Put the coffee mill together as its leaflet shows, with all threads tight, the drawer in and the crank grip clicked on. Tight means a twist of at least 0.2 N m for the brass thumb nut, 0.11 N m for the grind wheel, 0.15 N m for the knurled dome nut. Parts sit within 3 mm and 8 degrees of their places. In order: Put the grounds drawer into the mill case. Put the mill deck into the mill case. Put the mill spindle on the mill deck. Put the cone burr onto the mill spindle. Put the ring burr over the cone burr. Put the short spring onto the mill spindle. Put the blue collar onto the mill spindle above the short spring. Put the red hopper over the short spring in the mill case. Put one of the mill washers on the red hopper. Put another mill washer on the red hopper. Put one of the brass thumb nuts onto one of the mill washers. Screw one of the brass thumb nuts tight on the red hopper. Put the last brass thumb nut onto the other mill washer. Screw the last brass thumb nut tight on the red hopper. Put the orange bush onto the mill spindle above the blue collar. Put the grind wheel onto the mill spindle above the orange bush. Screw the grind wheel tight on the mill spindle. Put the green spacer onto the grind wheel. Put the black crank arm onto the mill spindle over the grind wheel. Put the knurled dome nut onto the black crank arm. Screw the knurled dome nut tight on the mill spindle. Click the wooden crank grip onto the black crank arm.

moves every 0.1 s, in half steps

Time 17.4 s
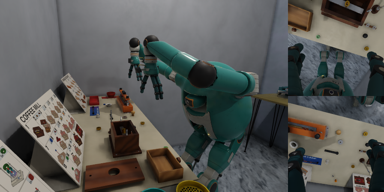C513 R484540551501600500553500415126t500425646i512574647m488574647e513515611 L508546453501600500447500585126t500575645i512426647m488426647e550516398

hold
R500494500 L500494500
R502478500e502482500 L502478500e503476503
R502460500500500502500e502468500 L502458500500500502500e507456504
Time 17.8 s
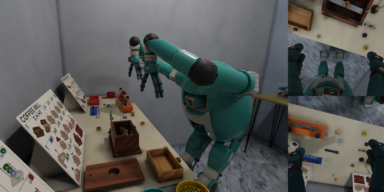C513 R484536551501600500553500416126t500425646i512574647m488574647e512514610 L508542453501600500447500585126t500575645i512426647m488426647e550514398

R502452500e500460500 L502448500e509446506
R502452500500500502500e502458500 L500450500e511446507
R500458502e504458501 L500458502e511450507
R500462502e502462500 L500464500e511456507
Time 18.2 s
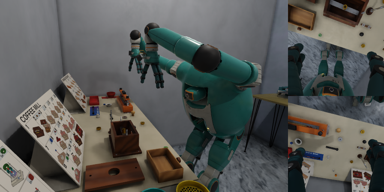C513 R484526552499600499553500415126t500425646i512574647m488574647e513505610 L508532454500600500447500585126t500575645i512426647m488426647e553502400

R500462500e500462500 L500464500e513454507
R500466498e500462500 L500468500e515454506
R499480498500500498500e503464503 L499482498e515464506
R496496499e500482502 L497500497500500498500e508486502
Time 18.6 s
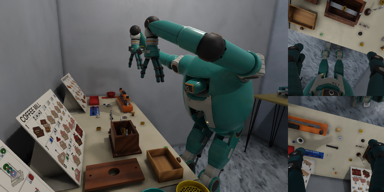C513 R484520551500600500554500416126t500425646i512574647m488574647e513497611 L508526453500600500447500585126t500575645i512426647m488426647e556493401

R496504499500500498500
L500508500
hold
hold
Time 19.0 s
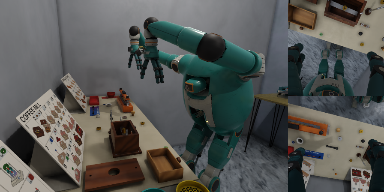C513 R483521551501600500554499416126t500425646i512574647m488574647e513496611 L508527453501600500447500585126t500575645i512426647m488426647e556493401

hold
Rt500494497i500506497m500506497
Rt500485491i500516492m500516492
Rt500478484i500523486m500523486
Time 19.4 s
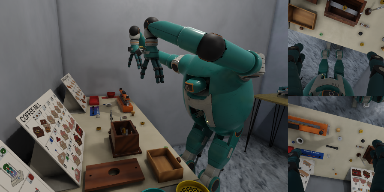C513 R484521551501600500554499416126t500415640i512584642m488584642e513496611 L508527453501600500447500585126t500575645i512426647m488426647e556493401

Rt500479484i500522485m500522485
Rt500487488
Rt500494494
hold
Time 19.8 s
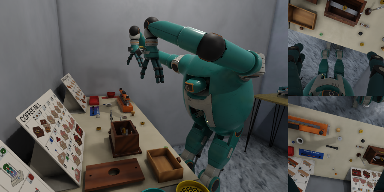C513 R484521551501600500554499416126t500399626i512602629m488602629e513496611 L508527453501600500447500585126t500575645i512426647m488426647e556493401

hold
Ri500501499m500501499
B501504495
B503511487
B506518479
B508523472
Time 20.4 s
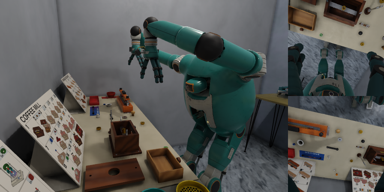C513 R486521552501600500551499414126t500398626i512602629m488602629e518496610 L507527453501600500450500586126t500575645i512426647m488426647e554493399

B510528466
B511531462
B512533460
B512533460
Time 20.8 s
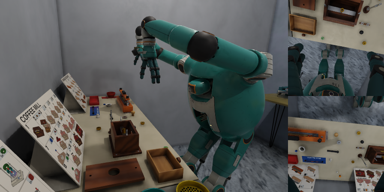C513 R495521551501600500541499409126t500398626i512602629m488602629e533496605 L505527450501600500460500591126t500575645i512426647m488426647e545493391

B511531462
B510529465
B508524470
B506519477
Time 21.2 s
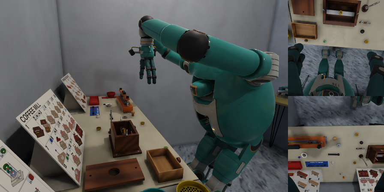C513 R504521549501600500531500405126t500398626i512602629m488602629e547496599 L503527448501600500470500595126t500575645i512426647m488426647e536493385

B504512485
B502506493
hold
hold
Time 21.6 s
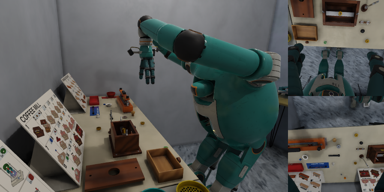C513 R506521548501600500528500404126t500398626i512602629m488602629e550496597 L502527447501600500472500596126t500575645i512426647m488426647e534493384

hold
hold
hold
R500502498498498500500
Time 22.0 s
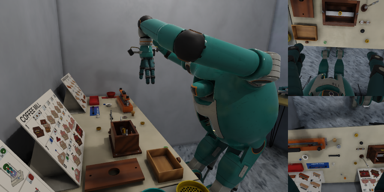C513 R506521548501600500528499404126t500398626i512602629m488602629e550496597 L502527447501600500472500596126t500575645i512426647m488426647e534493384

R500508492494494499500
R498516481486490497500
R497526468478484497500
R500532457470478497500
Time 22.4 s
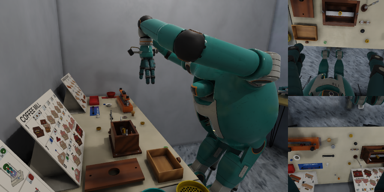C513 R505524544503599490535490407126t500398626i512602629m488602629e551498598 L502527447501600500472500596126t500575645i512426647m488426647e534493384

R501536445462474495500
R502536435453474497500
R499532428447474499500
R499526421439476504500
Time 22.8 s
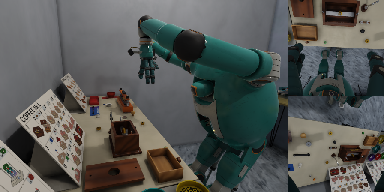C513 R506532529511591459551460424126t500398626i512602629m488602629e552504599 L502527447501600500472500596126t500575645i512426647m488426647e534493384

R495518419435480507500e514540510
R491510420432488510500e518544511
R483502426431496512500e518546511
R473494434432506516500e519552507
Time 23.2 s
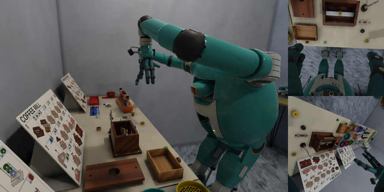C513 R504533511511561422561434457126t500398626i512602629m488602629e555513601 L502527447501600500472500596126t500575645i512426647m488426647e534493384

R463494448436514517500e517552504
R456494462442522517500e521548505
R448500477451530515500e522550503
R445508489458536512500e522548501
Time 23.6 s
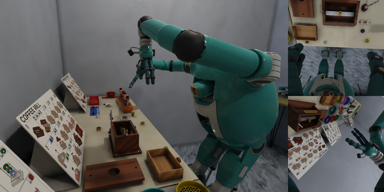C513 R494532502492524403564427476126t500398626i512602629m488602629e559523602 L502527447501600500472500596126t500575645i512426647m488426647e534493384

R445514497467538508500e517542498
R449526506476538505500e517538498
R454530511483534504500e515532497
R462532513489530502500e511526497
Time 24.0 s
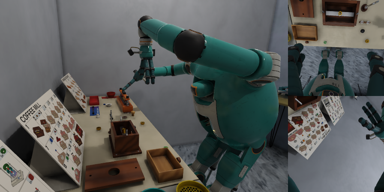C513 R483535502468506405562426475126t500398626i512602629m488602629e562531602 L502527447501600500472500596126t500575645i512426647m488426647e534493384

R470530511494526499500e513522499
R481526510497520497500e509516498
R488516507498512500500e506508499
R495510505
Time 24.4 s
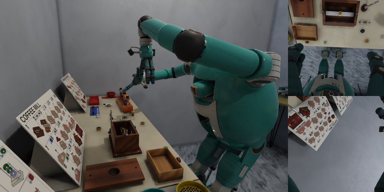C513 R477542505452502412556424467126t500398626i512602629m488602629e564535601 L502527447501600500472500596126t500575645i512426647m488426647e534493384

R498502501500502500500
hold
hold
hold
hold
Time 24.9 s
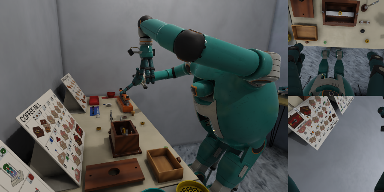C513 R477542505451502413556424467126t500398626i512602629m488602629e564535601 L502527447501600500472500596126t500575645i512426647m488426647e534493384

R497496497
R491488494498504501500
R484480490495508503500
R479474487493510502500
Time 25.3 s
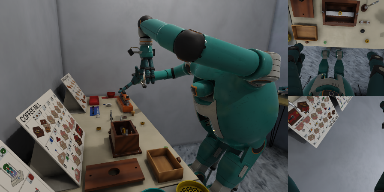C513 R474539503448499415556424467126t500398626i512602629m488602629e563535601 L502527447501600500472500596126t500575645i512426647m488426647e534493384

R473466483493512502500e473496493
R469462482493514502500e467492492
R468462480494516501500
R466460477496518499500
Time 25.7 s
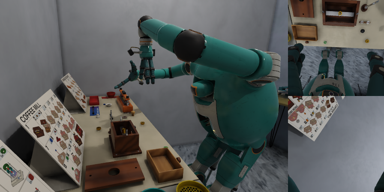C513 R467531499439495421552423464126t500398626i512602629m488602629e556535599 L502527447501600500472500596126t500575645i512426647m488426647e534493384

R467462475499520498500
R469468476501520494500e456492485
R471474476504520491500e455492483
R477484476512520486500e453484482
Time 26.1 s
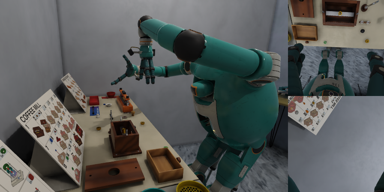C513 R460524494428501431542421455126t500398626i512602629m488602629e546533596 L502527447501600500472500596126t500575645i512426647m488426647e534493384

R483494477516520483500e451478480
R488508483523518481500e453474480
R490520489530516477500e454470478
R495534497535512474500e458468479
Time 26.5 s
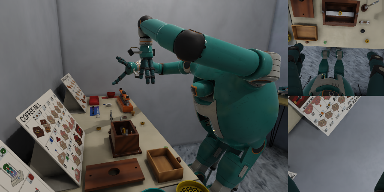C513 R457528491422525443524427436126t500398626i512602629m488602629e536527591 L502527447501600500472500596126t500575645i512426647m488426647e534493384

R499542504540510471500e458464477
R503550511545506466500e460462478
R510548519546502464500e464462477
R517548525546498462500
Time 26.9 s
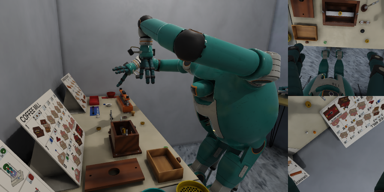C513 R459539494431560460506449414126t500398626i512602629m488602629e528520586 L502527447501600500472500596126t500575645i512426647m488426647e534492384

R526542527545492459500
R534532529543488459500e474462479
R540522530541486460500e476462480
R546512530536484461500e480464481
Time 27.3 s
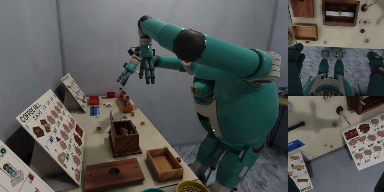C513 R468546501456587478504478403126t500398626i512602629m488602629e522512582 L502527447501600500472500596126t500575645i512426647m488426647e534493384

R549504528532480461500e483468484
R547492526527480463500e485470484
R548488524523480466500e489474487
R544484523519482472500e492476490
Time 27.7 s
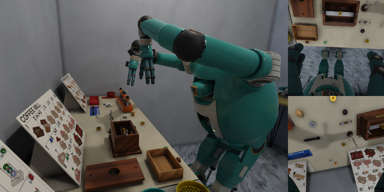C513 R478545507479597490514493401126t500398626i512602629m488602629e519505579 L502527447501600500472500596126t500575645i512426647m488426647e534493384

R538484522516482475500e494478490
R533484518512484478500e498478493
R528484513509488482500e496486493
R520488509508492485500e494492492
